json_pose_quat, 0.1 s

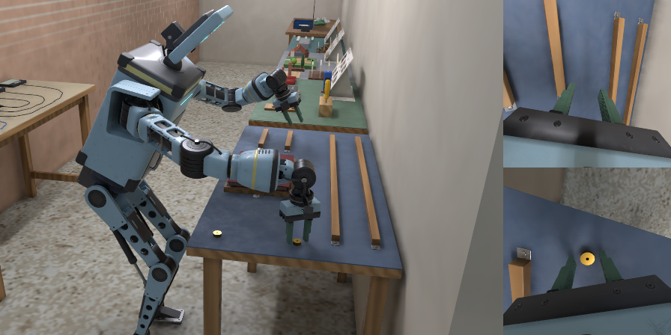R 625 -470 21, -1 -1 -100, -87 -49 1, 44. L 563 360 129, 45 10 -89, 88 -24 42, 44. Base. Camera 640 -1756 778, -11 92 -39, 99 14 4
{"right": {"position": [0.625, -0.470, 0.021], "rotation": [0.006, 0.862, -0.507, 0.000], "gripper": 0.044}, "left": {"position": [0.563, 0.360, 0.129], "rotation": [0.107, 0.758, 0.607, 0.213], "gripper": 0.044}, "base": [0.000, 0.000, 0.000]}

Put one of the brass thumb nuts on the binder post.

{"right": {"position": [0.625, -0.470, 0.016], "rotation": [0.007, 0.862, -0.507, 0.000]}}
